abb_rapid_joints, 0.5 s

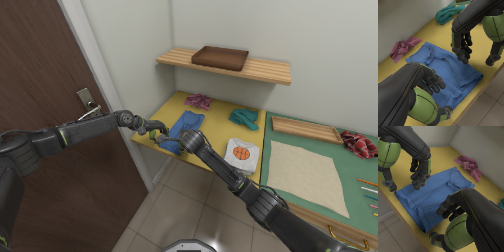R joints 36 4 -47 95 3 -82 53, 526 32 62, 8 16 -98, 100 -2 8, 35, tips 15 22 124, 21 71 125, 4 72 125, -13 72 122, -28 73 109. L joints 77 40 -96 76 108 -35 -21, 571 132 61, -7 -18 -98, -68 72 -8, 34, tips 15 -22 124, 21 -72 125, 4 -71 125, -12 -72 121, -28 -74 109. Torso joints 369. Base. Head 0 44. Camera 106 1 602, 72 -1 -69, -1 -100 0
T_ROB_R: MoveAbsJ [35.6,4.3,-47.1,95.1,2.7,-82.4,53.4], vmax, fine, tool0;
T_ROB_R: g_MoveTo 34.9;
T_ROB_R: Set_thumb [15.4,21.7,124.1];
T_ROB_R: Set_index [20.8,71.4,125.5];
T_ROB_R: Set_middle [4.4,71.9,125.1];
T_ROB_R: Set_ring [-12.7,71.7,121.7];
T_ROB_R: Set_little [-27.9,73.4,109.5];
T_ROB_L: MoveAbsJ [77.2,40.0,-96.4,76.4,107.9,-35.2,-20.9], vmax, fine, tool0;
T_ROB_L: g_MoveTo 34.4;
T_ROB_L: Set_thumb [15.0,-22.0,124.2];
T_ROB_L: Set_index [20.8,-71.6,125.3];
T_ROB_L: Set_middle [4.0,-71.3,125.5];
T_ROB_L: Set_ring [-12.0,-72.3,121.2];
T_ROB_L: Set_little [-27.6,-73.7,109.3];
Set_torso [368.7];
Set_base [0.0,0.0,0.0];
Set_head [-0.4,43.6];

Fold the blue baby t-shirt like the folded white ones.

T_ROB_R: MoveAbsJ [35.3,1.9,-48.2,88.3,0.9,-76.4,54.2], vmax, fine, tool0;
T_ROB_R: g_MoveTo 35.1;
T_ROB_R: Set_thumb [15.5,21.8,124.2];
T_ROB_R: Set_index [21.4,71.9,125.7];
T_ROB_R: Set_middle [4.3,72.3,125.4];
T_ROB_R: Set_ring [-12.3,71.5,121.8];
T_ROB_R: Set_little [-27.9,73.6,109.5];
T_ROB_L: MoveAbsJ [72.2,38.3,-92.1,69.9,112.4,-37.5,-31.5], vmax, fine, tool0;
T_ROB_L: g_MoveTo 34.5;
T_ROB_L: Set_thumb [15.2,-21.8,124.1];
T_ROB_L: Set_little [-27.6,-73.8,109.3];
Set_base [0.2,0.0,0.0];
